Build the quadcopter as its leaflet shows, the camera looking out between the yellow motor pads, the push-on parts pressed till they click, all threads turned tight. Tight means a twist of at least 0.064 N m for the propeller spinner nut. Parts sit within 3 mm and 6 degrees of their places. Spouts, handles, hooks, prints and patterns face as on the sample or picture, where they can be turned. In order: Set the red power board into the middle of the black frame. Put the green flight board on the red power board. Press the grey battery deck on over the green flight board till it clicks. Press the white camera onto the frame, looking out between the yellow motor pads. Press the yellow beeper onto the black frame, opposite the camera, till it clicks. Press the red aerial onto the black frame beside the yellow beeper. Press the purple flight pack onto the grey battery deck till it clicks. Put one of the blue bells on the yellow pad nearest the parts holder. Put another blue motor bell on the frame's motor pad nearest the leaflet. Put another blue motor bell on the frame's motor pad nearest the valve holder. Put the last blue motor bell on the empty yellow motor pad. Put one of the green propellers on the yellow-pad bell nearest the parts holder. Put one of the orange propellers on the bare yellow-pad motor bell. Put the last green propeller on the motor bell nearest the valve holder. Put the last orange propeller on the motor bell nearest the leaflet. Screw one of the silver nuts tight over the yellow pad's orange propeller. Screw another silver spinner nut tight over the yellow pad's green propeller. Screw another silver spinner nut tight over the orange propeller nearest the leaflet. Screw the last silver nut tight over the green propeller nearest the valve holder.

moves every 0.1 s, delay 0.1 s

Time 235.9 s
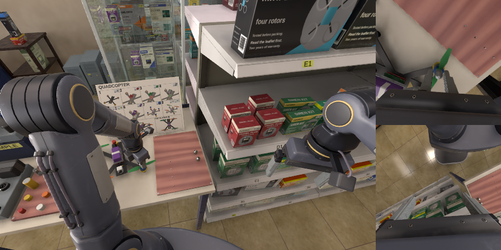C545 R568602301500600500403500522110e582538224 L447662347500600500574500433025e446540301

hold
hold
hold
hold
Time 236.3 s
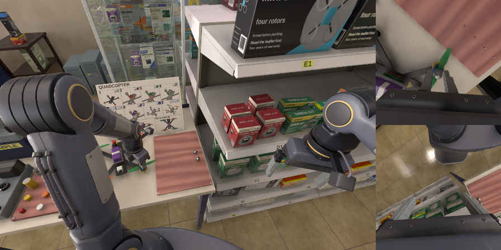C545 R568602301500600500403500522110e582538224 L447663347500600501574500433018e446540301

hold
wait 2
L500499499500522500500
L500499499500545500500
L499499499500555500500
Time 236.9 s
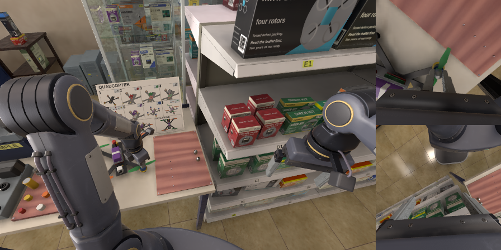C545 R568602301500600500403500522110e582538224 L447663347500600500558500419018e443540301

L499499499500552500500
L499499499500540500500
L500499499500527501500
L500499499500520501500
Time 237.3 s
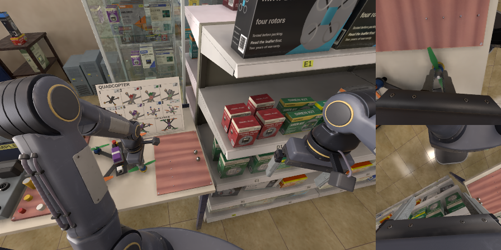C545 R568602301500600500403500522110e582538224 L447663347500600500496500400018e439541300

L500499499500518500500
L500499499500517500500
L500499499500521500500
L500499499500533500500
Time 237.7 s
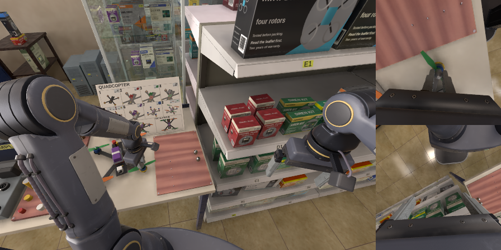C545 R568602301500600500403500522110e582538224 L447663347500600500470500405018e438541300

L500499499500546500500
L500499499500553500500
L500499499500555500500
L500499499500554500500
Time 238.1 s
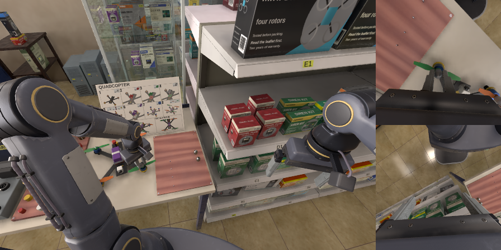C545 R568602301500600500403500522110e582538224 L447663347500600500412500452018e434542300

L500499499500556500500
L500499499500555500500
L499499499500555500500
L499499499500555500500
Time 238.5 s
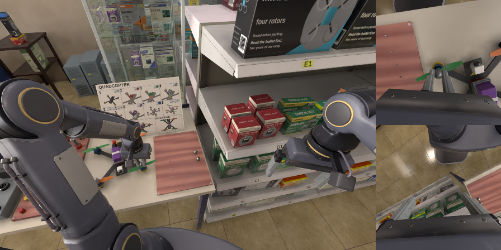C545 R568602301500600500403500522110e582538224 L447663347500600500402500522018e429544300

L499499499500554501500
L500499499501555500500
L500499499501556500500
L500499499500555500500
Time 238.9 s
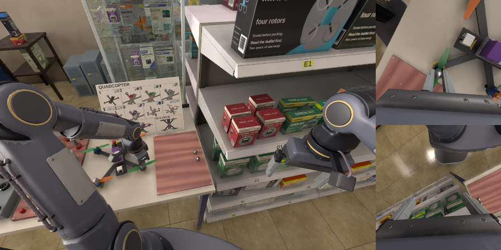C545 R568602301500600500403500522110e582538224 L447663347500600500446500584018e426545300

L500499499500556501500
L500499499501554500500
L500499499500555500500e488505499
L500499499500556500500
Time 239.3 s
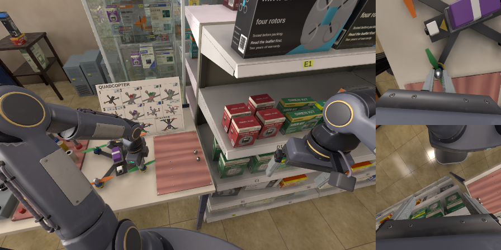C545 R568602301500600500403500522110e582538224 L447663347500600500524500597018e422547300

L500499499501556500500
L500499499501554500500
L500499499500552500500
L500499499500540500500
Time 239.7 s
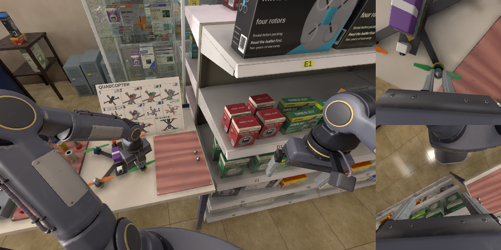C545 R568601301500600500403500522110e582538224 L447663347500600500590500543018e418549299

L500499499500527500500
L499499499500519500500
L500499499500518500500
L500499499500518500500
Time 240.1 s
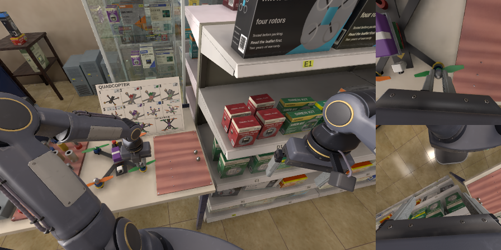C545 R568601301500600500403500522110e582538224 L447663347500600500599500512018e416550299

L500499499500517500510
L500499499500510500507
hold
hold
